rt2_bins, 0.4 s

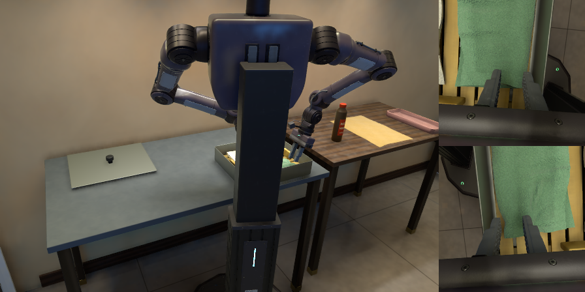R 298 -266 907, -11 32 -94, 94 34 0, 28. L 237 -83 909, 12 -32 -94, -94 -34 0, 28. Base. Camera -1000 218 1630, 89 -10 -45, -10 -99 2

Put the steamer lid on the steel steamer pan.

0 133 119 155 127 129 116 96 144 181 150 124 123 151 93 128 128 128
